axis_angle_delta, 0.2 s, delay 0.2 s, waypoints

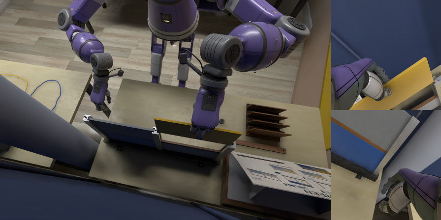R 441 -212 862, 0 0 -100, 98 -19 0, 19, tips 15 30 124, 24 64 125, 7 64 125, -9 40 66. L 571 213 1147, 7 0 -100, -100 -2 -7, 3, tips 15 -39 124, 24 -56 125, 6 -57 125, -10 -38 58. Base. Camera 762 183 1657, -40 -13 -91, -22 97 -4

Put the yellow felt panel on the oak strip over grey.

right position: 0.0 0.0 0.0; rotation: -0.12 -0.25 0.96 0.2; gripper: 1.9; thumb: 0.0 0.0 0.0; index: 0.0 -0.1 0.0; middle: 0.0 0.0 0.0; ring: 0.0 0.0 0.0
left position: 0.0 0.0 -0.9; gripper: 0.0; thumb: 0.1 -1.5 -0.5; index: -0.2 0.8 -0.3; middle: 0.0 0.7 -0.3; ring: 0.0 0.0 0.0
base: 0.0 0.0 0.0
